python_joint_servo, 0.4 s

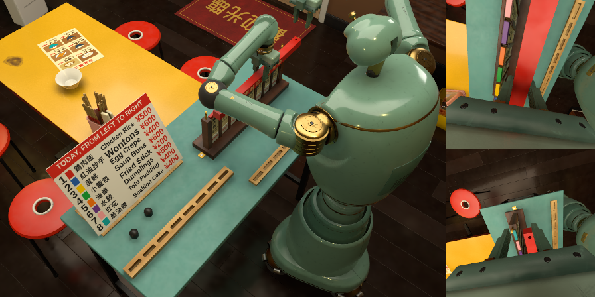R joints 124 31 -98 87 -110 119 -90, 519 -161 1125, 0 -1 -100, -97 -25 0, 44. L joints 100 31 -74 109 147 -134 -126, 436 110 1064, 0 0 -100, -97 -24 -1, 29. Torso joints 297. Base. Camera -372 894 2119, 47 -36 -80, -60 -80 1
right.servo_j([2.166, 0.544, -1.713, 1.511, -1.911, 2.079, -1.569])
right.gripper.move(0.044)
left.servo_j([1.753, 0.534, -1.286, 1.911, 2.558, -2.342, -2.203])
left.gripper.move(0.029)
torso.move(0.297)
base.move(0.000, 0.000, 0.000)

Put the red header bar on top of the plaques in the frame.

right.servo_j([2.165, 0.543, -1.713, 1.510, -1.911, 2.078, -1.569])
left.servo_j([1.740, 0.530, -1.279, 1.856, 2.543, -2.361, -2.244])
left.gripper.move(0.000)
